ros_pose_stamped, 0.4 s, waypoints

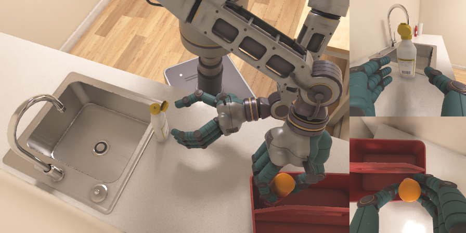R 925 -203 173, 31 -19 -93, -41 -91 5, 52, tips 0 -38 232, 37 30 233, 0 42 236, -37 29 233. L 569 -384 105, -36 -91 -22, -93 37 0, 109, tips 0 70 231, 37 -67 234, 0 -67 234, -37 -67 234. Camera 1039 -497 968, -49 10 -86, 35 93 -10
right_pose: {position: {x: 0.9252, y: -0.2033, z: 0.1728}, orientation: {x: 0.962, y: -0.202, z: 0.174, w: 0.061}}
right_gripper: {position: 0.0516}
right_thumb: {thumb_x: 0.0000, thumb_y: -0.0379, thumb_z: 0.2319}
right_index: {index_x: 0.0368, index_y: 0.0298, index_z: 0.2331}
right_middle: {middle_x: 0.0000, middle_y: 0.0420, middle_z: 0.2355}
right_ring: {ring_x: -0.0368, ring_y: 0.0292, ring_z: 0.2333}
left_pose: {position: {x: 0.5685, y: -0.3837, z: 0.1051}, orientation: {x: 0.440, y: -0.647, z: 0.352, w: 0.514}}
left_gripper: {position: 0.1086}
left_thumb: {thumb_x: 0.0000, thumb_y: 0.0696, thumb_z: 0.2312}
left_index: {index_x: 0.0368, index_y: -0.0672, index_z: 0.2342}
left_middle: {middle_x: 0.0000, middle_y: -0.0673, middle_z: 0.2342}
left_ring: {ring_x: -0.0368, ring_y: -0.0674, ring_z: 0.2341}

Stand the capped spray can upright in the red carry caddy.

right_pose: {position: {x: 0.9257, y: -0.2030, z: 0.1730}, orientation: {x: 0.963, y: -0.201, z: 0.174, w: 0.056}}
right_gripper: {position: 0.0600}
right_thumb: {thumb_x: 0.0000, thumb_y: -0.0429, thumb_z: 0.2318}
right_index: {index_x: 0.0369, index_y: 0.0357, index_z: 0.2332}
right_middle: {middle_x: 0.0000, middle_y: 0.0470, middle_z: 0.2357}
right_ring: {ring_x: -0.0369, ring_y: 0.0355, ring_z: 0.2333}
left_pose: {position: {x: 0.5688, y: -0.3838, z: 0.1043}, orientation: {x: 0.443, y: -0.645, z: 0.351, w: 0.514}}
left_gripper: {position: 0.1094}
left_thumb: {thumb_x: 0.0000, thumb_y: 0.0700, thumb_z: 0.2312}
left_index: {index_x: 0.0369, index_y: -0.0675, index_z: 0.2342}
left_middle: {middle_x: 0.0000, middle_y: -0.0677, middle_z: 0.2342}
left_ring: {ring_x: -0.0369, ring_y: -0.0678, ring_z: 0.2341}
